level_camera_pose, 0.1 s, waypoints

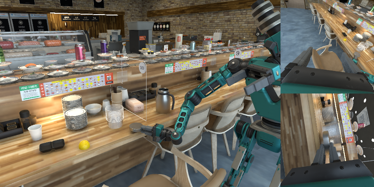R 13 579 1045, -87 0 50, 0 -100 0, 17. L 341 192 649, -87 47 -12, -14 0 99, 94. Camera 1325, 0 32 95, 100 1 0
R503645511413500550500400500017 L585548412413547488486500599094

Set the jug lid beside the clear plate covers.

R503643511413500550500400500000
